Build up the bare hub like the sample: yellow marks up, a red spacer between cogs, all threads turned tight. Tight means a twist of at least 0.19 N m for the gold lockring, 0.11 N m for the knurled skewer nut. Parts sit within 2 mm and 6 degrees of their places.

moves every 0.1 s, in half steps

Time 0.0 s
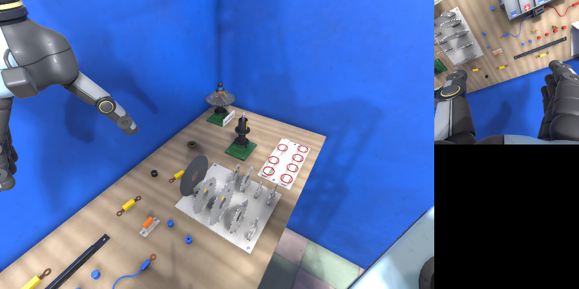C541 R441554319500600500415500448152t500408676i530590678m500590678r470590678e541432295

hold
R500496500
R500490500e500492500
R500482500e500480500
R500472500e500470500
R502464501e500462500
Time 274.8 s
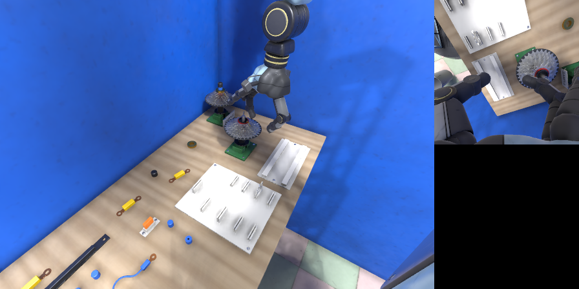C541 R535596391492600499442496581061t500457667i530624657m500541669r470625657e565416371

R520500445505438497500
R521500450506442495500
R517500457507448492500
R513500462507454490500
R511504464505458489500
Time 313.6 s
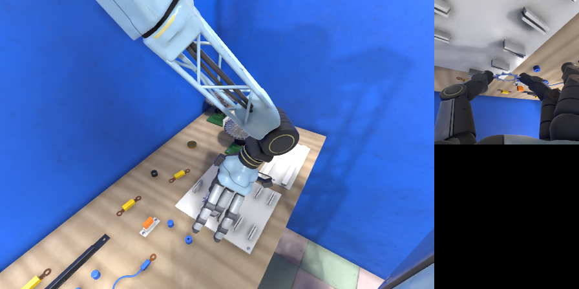C541 R496631346452588497488490401049t500462676i530609669m500535678r470608669e466478320

R513490491476510453500
R511490491479510452500
R514492489481510453500
R510492493483510453500
R510494493486510456500
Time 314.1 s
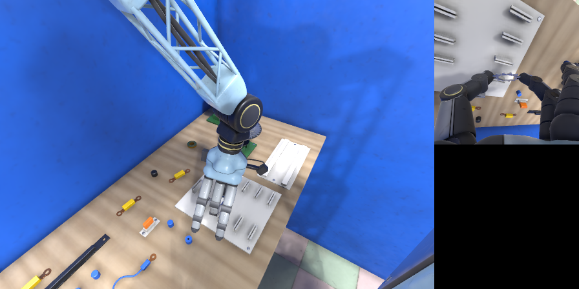C541 R500629343488598482473480406049t500462676i530608669m500535678r470608669e464463313

R510496495487508459500e481502457
R510498493487508459500e468536430
R510498493488508457500e462568410
R511498491488510455500e465582406
R514498489487510452500
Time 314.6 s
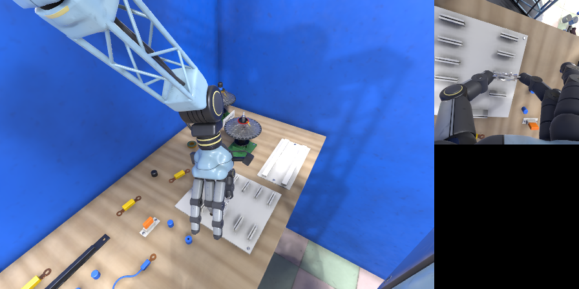C541 R503628340521593471458482411049t500462676i530608669m500535678r470608669e457473296

R515500490487510450500
R515502492490508449500
R514502489492508450500
R517506486491508452500
R526514483493506460500
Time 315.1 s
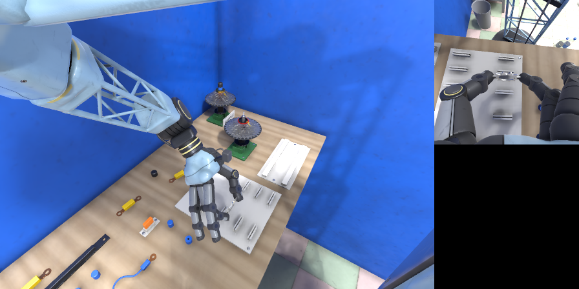C541 R508627337555574461446495416049t500462676i530608669m500535678r470608669e455495284

R531522480494504471500
R521528485
R508528494499500496500
R502516499
R502506499
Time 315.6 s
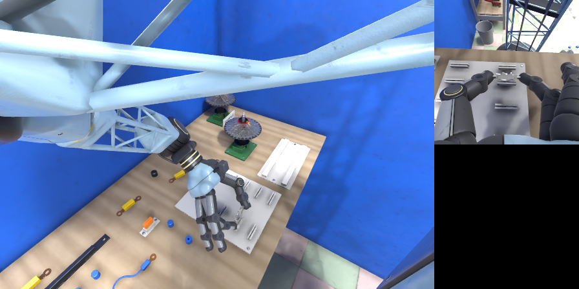C541 R512633334564565458444501417049t500462676i530608669m500535678r470608669e457506283

hold
hold
R498502499
R498506499
R499508498
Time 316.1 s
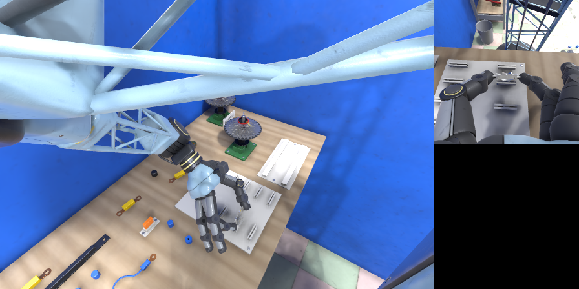C541 R512634334563565458444501417049t500462676i530608669m500535678r470608669e457506283

R501508498
R500504500
R500502500
R500502500
hold
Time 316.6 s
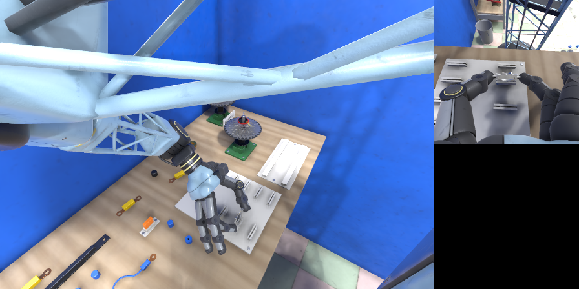C541 R512635334563565458444501417049t500462676i530608669m500535678r470608669e457507283

hold
R500502500
hold
R500502500
R500502500
R502506501
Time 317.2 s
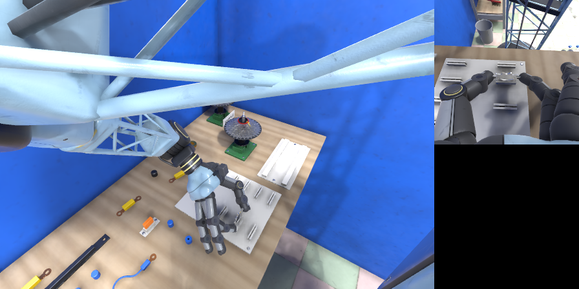C541 R512635334563565458444501417049t500462676i530608669m500535678r470608669e457507283

R502508501
R500498500
hold
hold
hold
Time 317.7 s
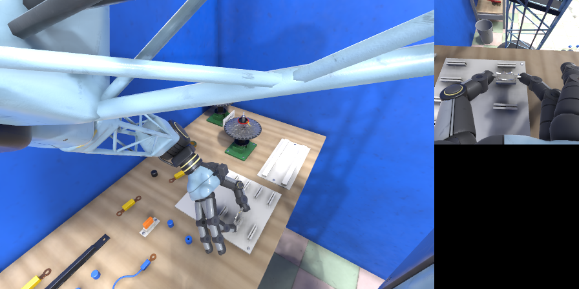C541 R512635334563565458444501417049t500463676i530608669m500535678r470608669e457507283

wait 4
R502498501
R502498499
hold
R502502499
R502502501
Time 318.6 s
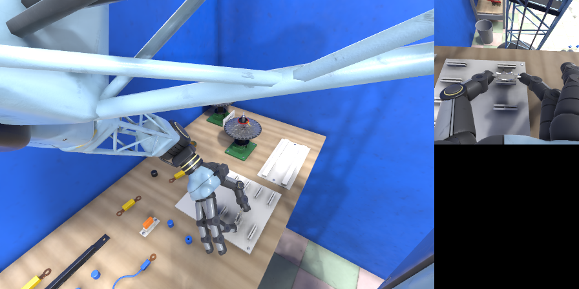C541 R512635334563565458444501417049t500463676i530608669m500535678r470608669e457507283

hold
R500502500
R500502500
R500502500
hold
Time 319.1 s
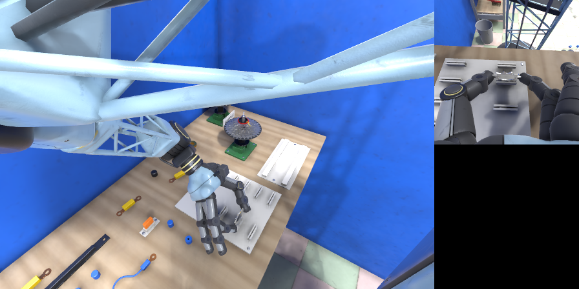C541 R512636334563565458444501417049t500463676i530608669m500535678r470608669e457508283

R500502500
hold
R500502500
R502504501
R502508501
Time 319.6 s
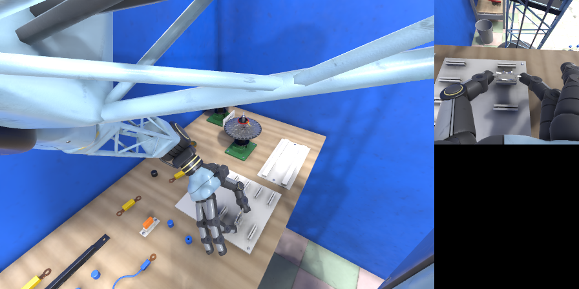C541 R512637334563565458444501417048t500463676i530608669m500535678r470608669e457508284

R500510500
R500510500
Rt500503500m500496500
Rt500503500m500497500
Rt500501501i500517488m500500501r500517488
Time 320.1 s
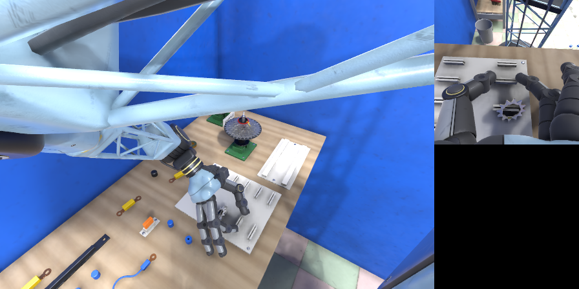C541 R512638334563565458444501417037t500468675i530608669m500528677r470608669e458510284

Rm500499500
Rt500502500i500508494m500496499r500508494
Rt500501500i500505496m500501500r500505496
hold
R500492500m500503501
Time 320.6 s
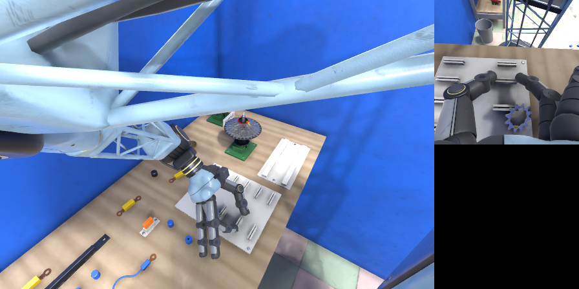C541 R512638334563565458444501417036t500468676i530625657m500528678r470625657e458509284

R500484500
R500484500
hold
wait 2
Rt500499501m500502501
Rt500490504m500513504
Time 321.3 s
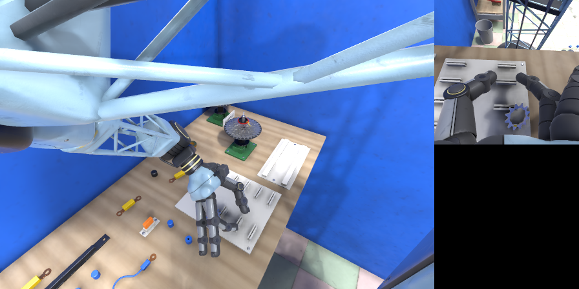C541 R512636334563565458444501417038t500468676i530624658m500529678r470624658e457508283

Rt500465506m500532505
Rt500448502m500545503
Rt500453498m500544498
Rt500469495m500533494
Rt500483495
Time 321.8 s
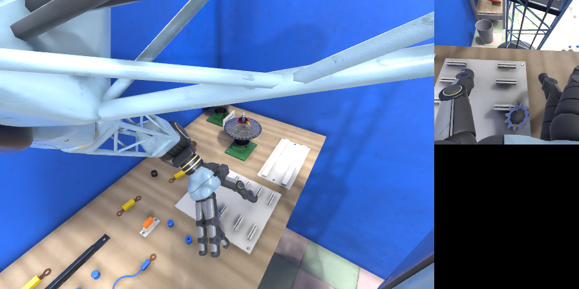C541 R512636334563565458444501417143t500416679i530624658m500583681r470624658e457508283

hold
Rt500496498
Rt500500499m500498500
Rt500504499m500494500
Rt500507499m500491500
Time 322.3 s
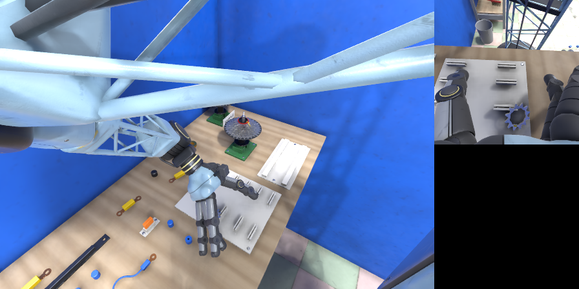C541 R512636334563565458444501417152t500411677i530624658m500587678r470624658e457508283

Rt500509499m500490500
Rt500510499m500490499
Rt500509500m500489500
Rt500507500m500489500
Rt500506500m500489500
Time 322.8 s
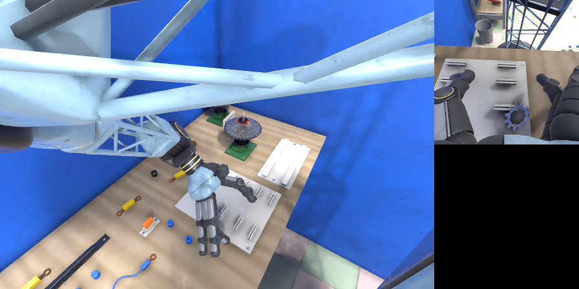C541 R512636334563565458444501417123t500424676i530624658m500571678r470624658e457508283

Rt500506500m500489500
Rt500507500m500489500
Rt500508500m500489500
Rt500508500m500488500
Rt500509499m500488498
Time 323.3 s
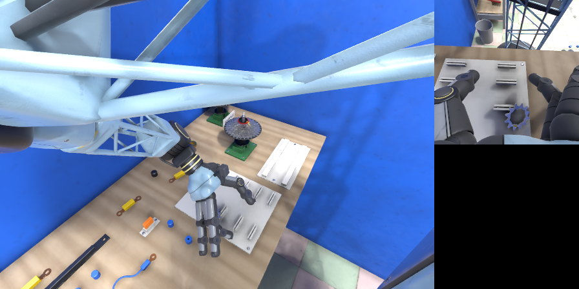C541 R512636334563565458444501417097t500434676i530624658m500554678r470624658e457508283

Rt500509499m500488493
Rt500509499m500489488
Rt500509500m500495492
Rt500510500m500496492
Rt500510497m500497494
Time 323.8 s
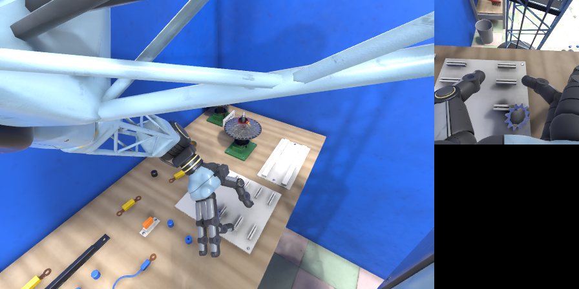C541 R512636334563565458444501417070t500446676i530624658m500539667r470624658e457508283

Rt500511492
Rt500511487m500499498
Rt500505493
Rt500504493
Rt500502495
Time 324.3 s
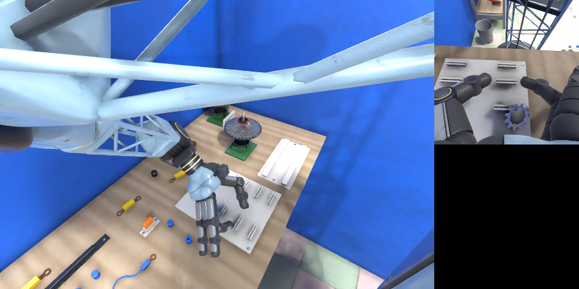C541 R512636334563565458444501417053t500460665i530624658m500536662r470624658e457508283

Rt500502500m500497499
Rt500497503m500500501
Rt500500499m500501500
Rm500501500
hold
hold
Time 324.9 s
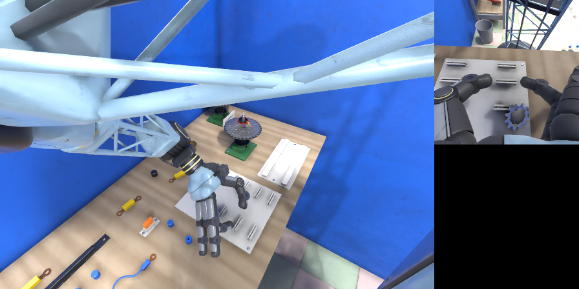C541 R512636334563565458444501417051t500462661i530624658m500536662r470624658e457508283

R500484500492490506500
R496472501485478514500
R489470501477466522500
R487478500471458527500
R484484504469454528500
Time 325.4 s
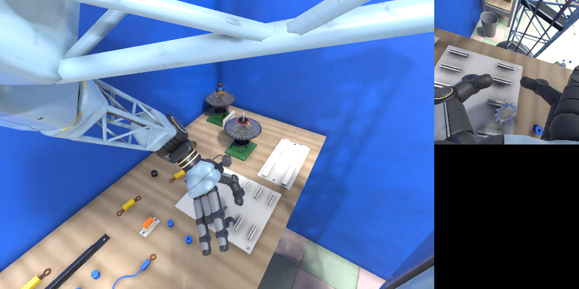C541 R511631334563568462465481408051t500462660i530624658m500536662r470624658e455499283

R482488503469454528500
R483492501469454526500
R481494501469452526500
R481496501470450524500
R483494501470450523500
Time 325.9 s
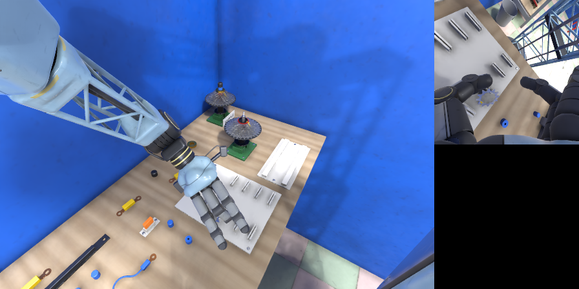C541 R506629335561573469513452413051t500462660i530624658m500536662r470624658e455487285

R483496501470450523500
R482498503470450523500
R480498503471450521500
R481498501472450519500
R480498503472448519500
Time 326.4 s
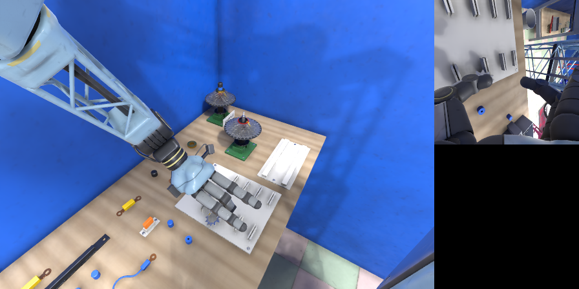C541 R501628335559577476557440445051t500462660i530624658m500536662r470624658e455478288

R483498501472448519500e501472502
R482498503472446517500e498484491
R481500501472446517500e495490474
R479500500475446515500e495492474
R481502501475446514500e495496474
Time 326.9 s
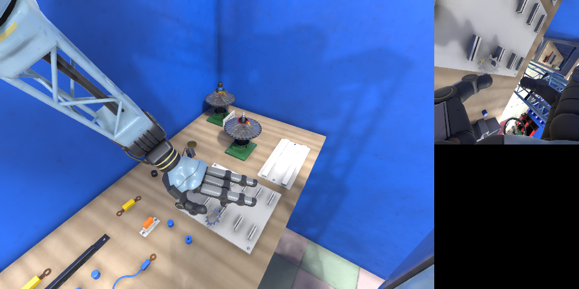C541 R496628336556581485582442495051t500462660i530624658m500536662r470624658e454474286

R480500503473446513500e496496478
R482504503474444511500e498492485
R482506503474444511500e497494480
R483506501474444509500e497494480
R485508502474444509500e496506478
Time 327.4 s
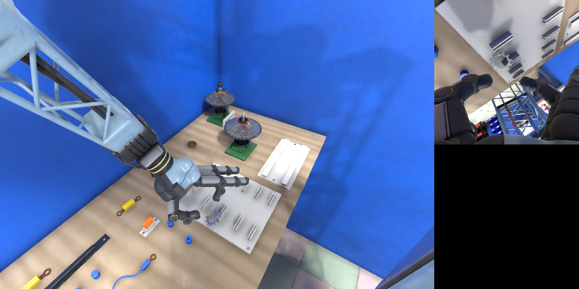C541 R491629337554584493576456548051t500462660i530624658m500536662r470624658e454473281

R487514500475444507500e497504480
R495520503476444505500e497516482
R501528502477448506500e498514491
R508528502486464504500e499514502
R513528500493484502500
